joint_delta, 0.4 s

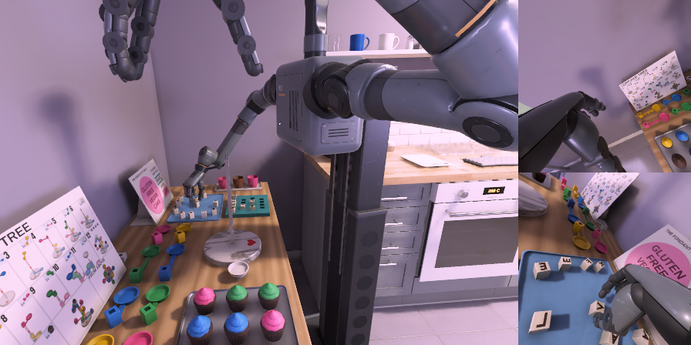R joints 6 82 -59 83 -18 20 77, 434 -440 43, 0 0 -100, 82 57 0, 14, tips 17 25 123, 25 67 125, 6 44 75, -13 40 66. L joints -23 81 67 122 95 -97 20, 391 464 571, 0 0 -100, -100 0 0, 96, tips 17 13 122, 29 -106 123, 6 -107 125, -18 -107 121. Torso joints 790. Base. Camera 395 752 549, -21 -93 -31, -97 23 -3

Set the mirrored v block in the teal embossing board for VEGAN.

R505478495475498505488492t500505500i500495500m500500500r500500499 B500500500
